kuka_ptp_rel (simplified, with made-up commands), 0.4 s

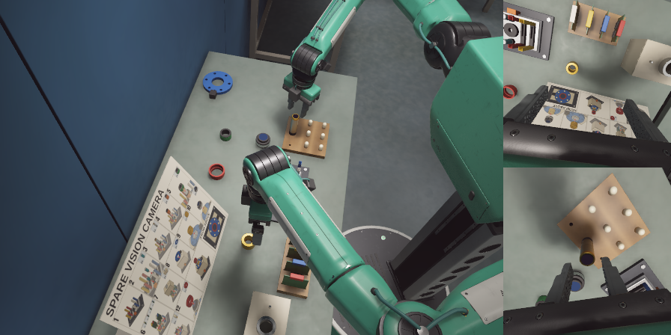R joints 10 89 -39 127 70 -67 6, 361 -441 138, 1 0 -100, -58 81 0, 42. L joints 91 15 -95 89 -89 85 -126, 589 -15 277, 1 0 -100, 34 94 1, 110. Torso joints 802. Base. Camera 724 383 1115, -14 -54 -83, -98 21 3

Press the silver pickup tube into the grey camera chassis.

R: PTP_REL {A1 -1.92, A2 -4.67, A3 -1.93, A4 -3.55, A5 -5.14, A6 1.22, A7 -0.17}
L: PTP_REL {A1 0.00, A2 0.04, A3 -0.01, A4 0.08, A5 -0.02, A6 -0.02, A7 0.04}
